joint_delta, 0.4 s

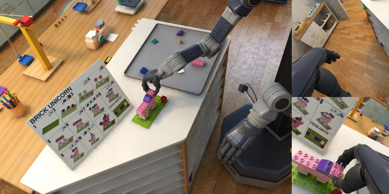R joints 17 36 -35 83 -16 -97 79, 582 -246 110, 16 7 -98, 43 -90 1, 26, tips 15 27 124, 24 68 125, 6 69 125, -10 42 56, -22 42 51. L joints 46 52 -52 108 35 -98 26, 516 232 235, 0 0 -100, -100 0 0, 96, tips 15 12 123, 21 -106 124, 4 -106 125, -13 -107 122, -28 -104 102. Torso joints 573. Base. Camera 909 553 1139, -22 -59 -78, -86 49 -14

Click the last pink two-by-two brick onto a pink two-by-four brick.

R500493499490498515505484t503529489i498484495m500486495r500500500l501499501 L499501500498500501500500 B500500500
